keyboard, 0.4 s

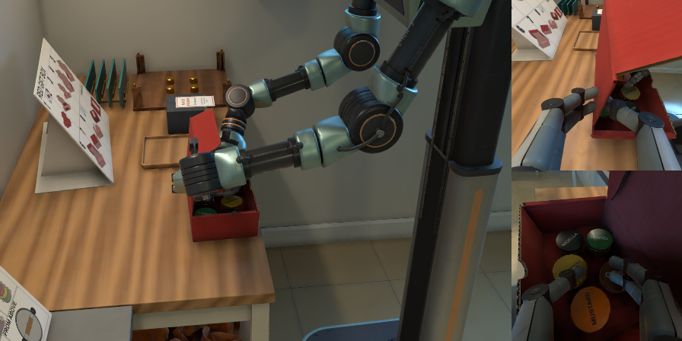R -91 788 1277, -23 65 -73, -97 -16 16, 34, tips 0 -26 145, 12 25 146, -12 25 146. L -134 702 1163, -16 57 81, 99 5 16, 2, tips 0 13 142, 12 -5 145, -12 -7 145. Base. Camera 834, 0 50 87, 100 0 0

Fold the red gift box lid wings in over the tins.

R> z4 thumb 0 1 0 L> d9 s28 z12 thumb 0 13 4 index 0 -15 3 middle 0 -16 3
